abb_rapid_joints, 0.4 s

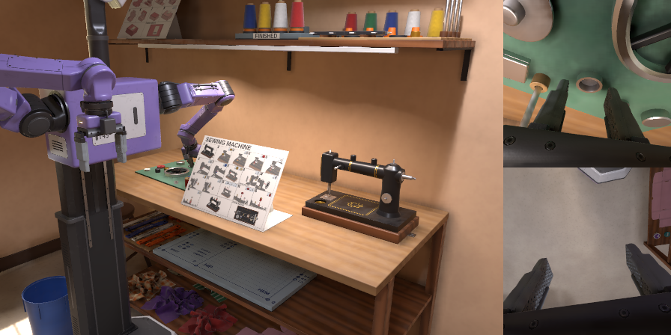R joints 151 58 49 129 -28 -101 89, 368 -211 1150, 0 0 -100, 0 100 0, 94. L joints 113 84 -74 96 142 -55 -80, -216 655 835, -15 43 -89, -94 -34 0, 46. Torso joints 824. Base. Camera 1300 -765 1445, -60 74 -29, 77 63 1
T_ROB_R: MoveAbsJ [151.0,58.4,48.7,129.5,-28.2,-101.1,89.4], vmax, fine, tool0;
T_ROB_R: g_MoveTo 94.0;
T_ROB_L: MoveAbsJ [112.9,84.0,-73.7,95.9,142.1,-55.0,-79.6], vmax, fine, tool0;
T_ROB_L: g_MoveTo 46.5;
Set_torso [824.1];
Set_base [0.0,0.0,0.0];

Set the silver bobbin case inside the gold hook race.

T_ROB_L: MoveAbsJ [113.1,84.7,-73.2,95.3,142.1,-54.3,-80.5], vmax, fine, tool0;
